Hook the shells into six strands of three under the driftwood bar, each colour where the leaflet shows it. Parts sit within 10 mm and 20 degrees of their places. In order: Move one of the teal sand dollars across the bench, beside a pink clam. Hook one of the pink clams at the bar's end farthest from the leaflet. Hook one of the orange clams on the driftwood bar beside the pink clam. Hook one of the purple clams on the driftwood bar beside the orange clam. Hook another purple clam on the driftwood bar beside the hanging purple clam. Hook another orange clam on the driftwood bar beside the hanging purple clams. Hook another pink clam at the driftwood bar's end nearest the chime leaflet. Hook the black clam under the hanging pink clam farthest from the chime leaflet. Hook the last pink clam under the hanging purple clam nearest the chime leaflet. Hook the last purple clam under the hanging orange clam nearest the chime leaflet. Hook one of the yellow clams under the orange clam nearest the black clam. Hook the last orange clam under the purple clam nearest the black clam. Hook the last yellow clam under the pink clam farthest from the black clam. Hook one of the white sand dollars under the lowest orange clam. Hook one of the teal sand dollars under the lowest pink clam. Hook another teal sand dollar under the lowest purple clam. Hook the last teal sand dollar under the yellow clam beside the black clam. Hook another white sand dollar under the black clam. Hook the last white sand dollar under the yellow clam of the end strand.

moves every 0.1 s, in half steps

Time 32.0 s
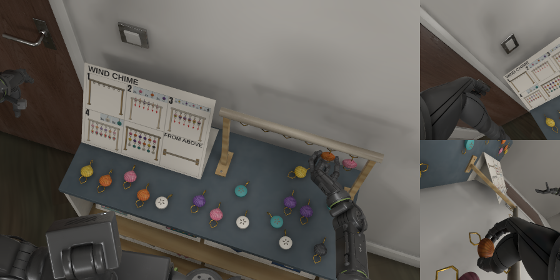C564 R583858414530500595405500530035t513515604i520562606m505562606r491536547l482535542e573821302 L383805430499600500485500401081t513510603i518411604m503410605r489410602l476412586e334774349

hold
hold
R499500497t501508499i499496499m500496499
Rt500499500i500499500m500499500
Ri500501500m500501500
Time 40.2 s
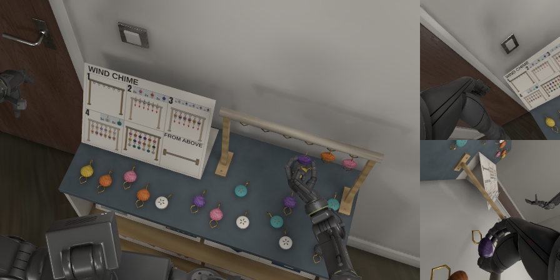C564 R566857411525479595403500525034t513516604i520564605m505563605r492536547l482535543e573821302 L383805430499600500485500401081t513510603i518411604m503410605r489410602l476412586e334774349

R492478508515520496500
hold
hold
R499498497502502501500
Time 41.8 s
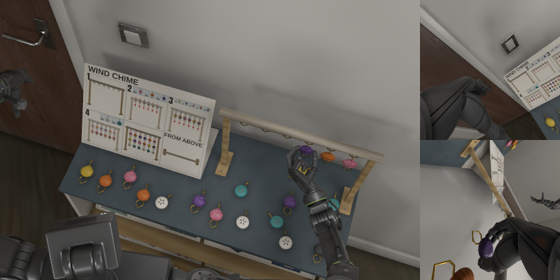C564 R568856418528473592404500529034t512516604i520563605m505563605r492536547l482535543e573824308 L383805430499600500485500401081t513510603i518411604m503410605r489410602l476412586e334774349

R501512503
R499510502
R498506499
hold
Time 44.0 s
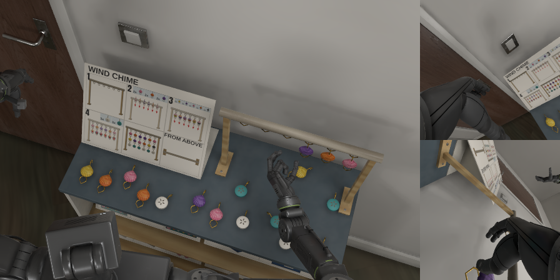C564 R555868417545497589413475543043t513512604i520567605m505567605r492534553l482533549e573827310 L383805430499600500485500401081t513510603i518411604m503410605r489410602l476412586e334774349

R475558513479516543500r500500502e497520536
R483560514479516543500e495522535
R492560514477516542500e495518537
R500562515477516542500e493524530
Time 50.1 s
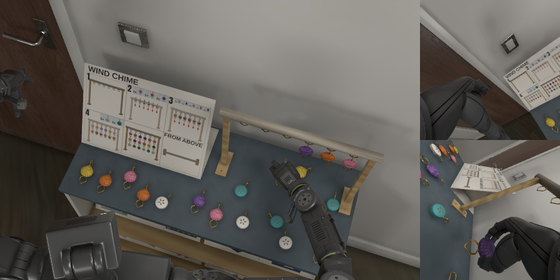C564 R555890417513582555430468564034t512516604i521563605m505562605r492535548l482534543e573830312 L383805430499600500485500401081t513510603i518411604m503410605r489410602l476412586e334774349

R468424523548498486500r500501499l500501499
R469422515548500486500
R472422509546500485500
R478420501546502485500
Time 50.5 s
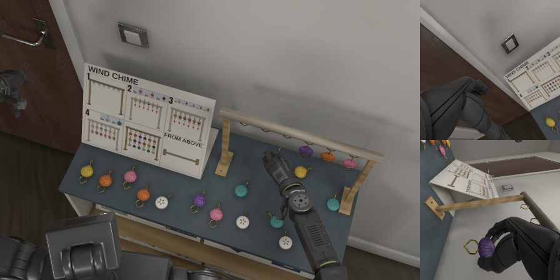C564 R549876421519564575427458554034t512516604i521563605m505562605r492535547l482535542e572835307 L383805430500600500485500401081t513510603i518411604m503410605r489410602l476412586e334774348

R479418497546502485500
R480418491548502484500
R480418485548504484500
R483420479547504483500e448600460
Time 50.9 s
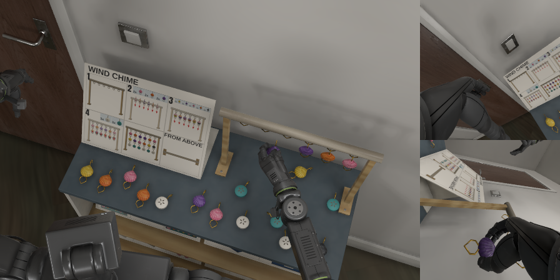C564 R546862420524540588424452543034t512516604i521563605m505562605r492535547l482535542e567847300 L383805430500600500485500401081t513510603i518411604m503410605r489410602l476412586e334774349

R489424475547504483500e437606465
R507444475546506481500
R526468476546506481500
R535496485540506483500
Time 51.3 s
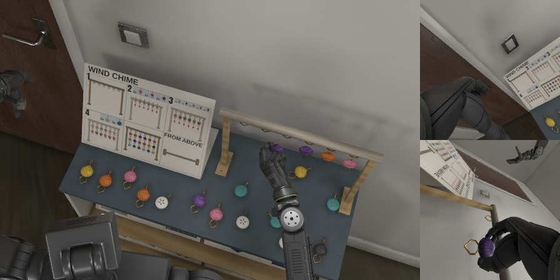C564 R547853416529514595420450532034t512516604i521563605m505562605r492535547l482535542e555865294 L383805430500600500485500401081t513510603i518411604m503410605r489410602l476412586e334774349

R531516494534506487500
R518518499524504491500
R506512501
hold
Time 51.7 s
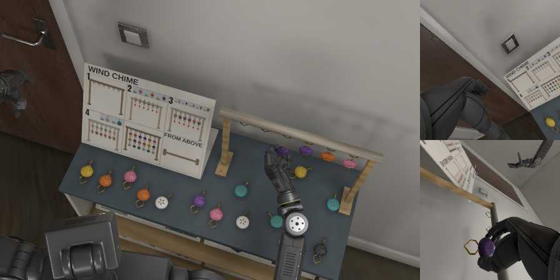C564 R550855416531500595418450527034t512516604i521563605m505562605r492535547l482535542e539881298 L383805431500600500485500401081t513510603i518411604m503410605r489410602l476412586e334774349

R501500498
hold
hold
hold
R506500511499500502500
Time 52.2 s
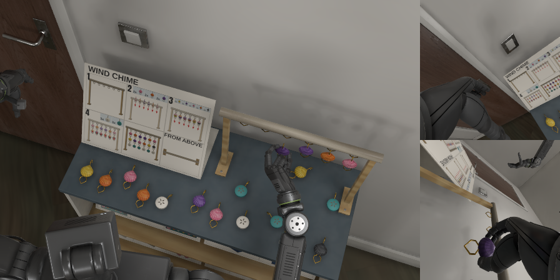C564 R551855416532500595418450527034t512516604i521563605m505562605r492535547l482535542e539882299 L383805430500600500485500401081t513510603i518411604m503410605r489410602l476412586e334774349

R512500523498500505500
R512500527
R510500526
R507502518
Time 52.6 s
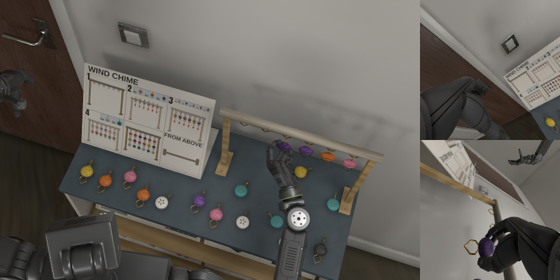C564 R552855421531502595419449528034t512516604i521563605m505562605r492535547l482535542e540881303 L383805430500600500485500401081t513510603i518411604m503410605r489410602l476412586e334774349

R505506513e507498514
R502508510e504498511
R503510508e500500509
R502512505e494504508
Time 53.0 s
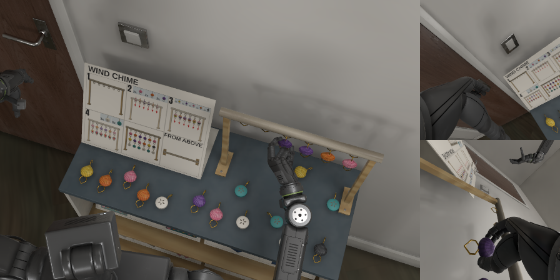C564 R553856423531502595419449528034t512516604i521563605m505562605r492535547l482535542e541881305 L383805430500600500485500401081t513510603i518411604m503410605r489410602l476412586e334774349

R501512503e493506506
R500508500e495504502
Re497502501
hold
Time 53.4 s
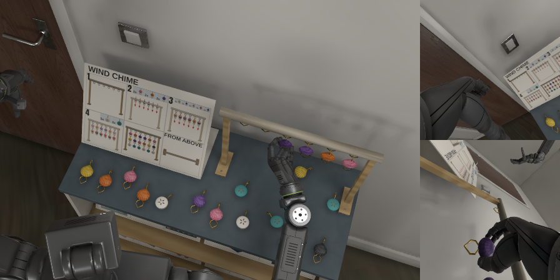C564 R553858423532502595419449528034t512516604i521563605m505562605r492535547l482535542e540882306 L383805430500600500485500401081t513510603i518411604m503410605r489410602l476412586e334774349

hold
hold
hold
R502500496t502515497m500495499r500501500
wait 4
Re485510509
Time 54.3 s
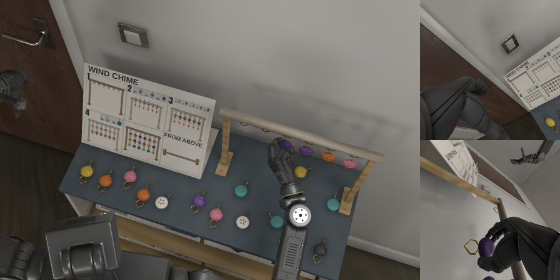C564 R553858423531502595419449528034t513516604i521563605m505562605r492536547l482535542e539882306 L383805430500600500485500401081t513510603i518411604m503410605r489410602l476412586e334774349

Re470522518
Re456530526
Rt501509499i499495500m500497500e455528528
Rt500501500i500499500m500499500e461520524
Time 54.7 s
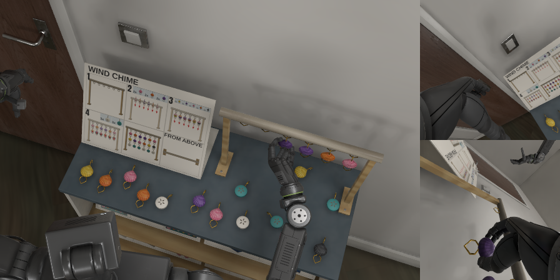C564 R553858423531502595419449528034t513516604i521563605m506562605r492536547l482535542e534886309 L383805430500600500485500401081t513510603i518411604m503410605r489410602l476412586e334774349

R501500498t500499500i500501500m500501500
Rt500498500i500501500m500502500
Rt500498500i500502500m500503500
Rt500498500i500503500m500503500
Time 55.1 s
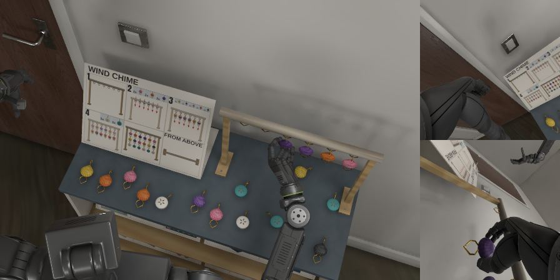C564 R554858423531502595419449528038t512514605i521565605m506565605r492536547l482535542e531887310 L383805430500600500485500401081t513510603i518411604m503410605r489410602l476412586e334774349

R497498492t500498500
R491498476t500498500i500501500r500500502l500500502
R478498462496498498500i499500500r500500503l500499502
R458502455490490493500r500499503l501498505
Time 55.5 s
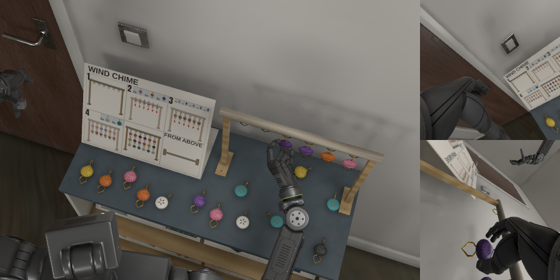C564 R552858421531502595419449528043t512512605i521567605m506567605r492536549l482535544e530888307 L383805430500600500485500401081t513510603i518411604m503410605r489410602l476412586e334774349

R433508459483482488500r500498506l500499503
R404516471476474485500
R381524482472470483500l500500501
R371528491468468484500l500500501
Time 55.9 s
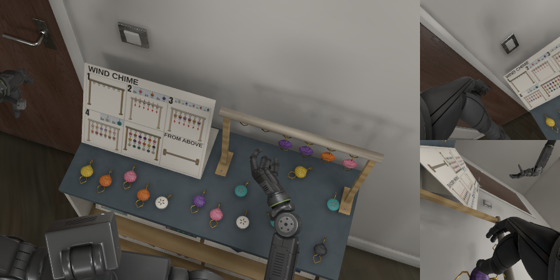C564 R538861415521512597412459524043t512512605i520567605m506567605r492534554l482533547e535884299 L383805430500600500485500401081t513510603i518411604m503410605r489410602l476412586e334774349

R366530498465468485500r500500501e580444498
R363528503463468486500l500500501e585440525
R362530505459470489500l501500501e575448548
R366530507457474490500l501500502e538476572
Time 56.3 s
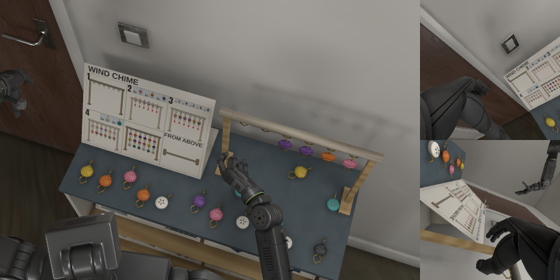C564 R515866416506530595406470515043t512512605i520567605m506567605r492534555l482533548e547875301 L383805430499600500485500401081t513510603i518411604m503410605r489410602l476412586e334774349

R367530509456478491500e501506588
R366530511453484492500e468528602
R365530515452488494500e446538612
R364530516451492498500e429540617
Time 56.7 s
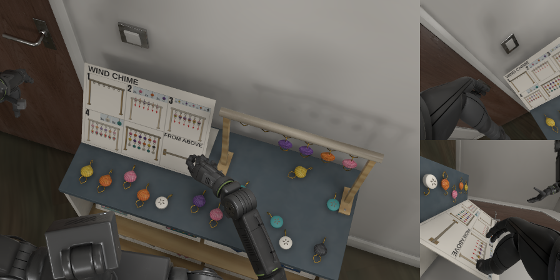C564 R493873417498554584403478512043t512512605i520567605m506567605r492534555l482533550e544879316 L383805430499600500485500401081t513510603i518411604m503410605r489410602l476412586e334774349

R365532519450496500500e416536616
R365532519451500502500e402530612
R363534518451504502500e393524604
R364536516453508503500e398512597
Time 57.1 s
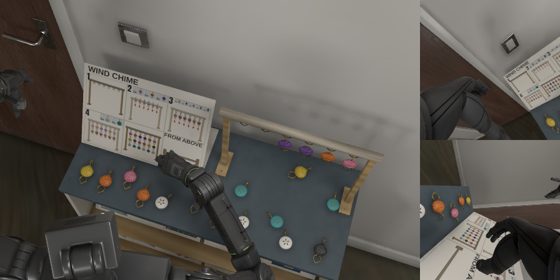C564 R471880420498575566403482517043t512512605i520567605m506567605r492534555l482533550e529884333 L383805430499600500485500401081t513510603i518411604m503410605r489410602l476412586e334774348

R364538516452514505500e418494597
R366542517454518506500e427482592
R368546516456520507500e433472588
R370552517458522506500e435466583
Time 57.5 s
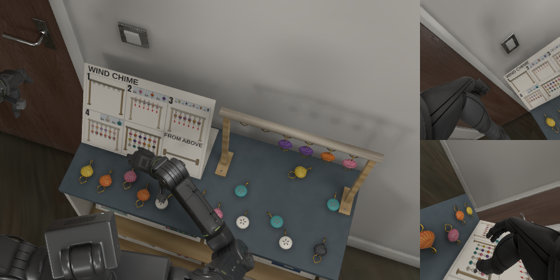C564 R448888422500590543406486530043t512512605i520567605m506567605r492534555l482533550e515883349 L383805430499600500485500401081t513510603i518411604m503410605r489410602l476412586e334774348

R374556514460524506500e437460579
R376562513462528507500e435458574
R385570508462530507500e433458562
R398580503464532508500e427472542
